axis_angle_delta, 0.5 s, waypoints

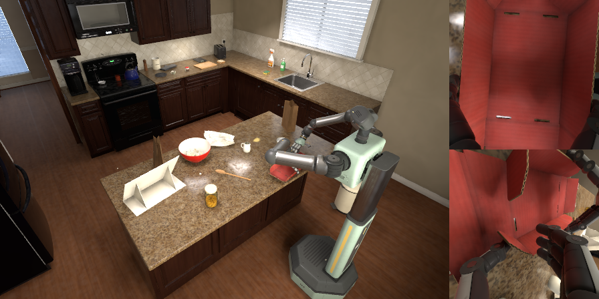R 570 -127 966, -7 70 -71, -7 71 70, 39, tips 0 -29 145, 23 28 147, 0 27 146, -23 28 147. L 500 40 948, 7 -33 -94, -99 -10 -4, 126, tips 0 102 125, 23 -98 132, 0 -102 129, -23 -105 126. Base. Camera -435 1450 2303, 63 -51 -59, -63 -78 0

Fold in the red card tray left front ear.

right position: -2.6 5.0 0.0; rotation: -0.44 0.88 0.19 0.5; gripper: 3.9; thumb: 0.0 0.0 0.0; index: 0.0 -0.1 -0.1; middle: 0.0 -0.1 0.0
left position: -0.4 0.1 -0.8; rotation: -0.26 0.97 0.02 2.1; thumb: 0.0 -0.3 0.2; index: 0.0 0.2 0.2; middle: 0.0 0.2 0.2; ring: 0.0 0.6 0.5
base: 0.0 0.0 0.0
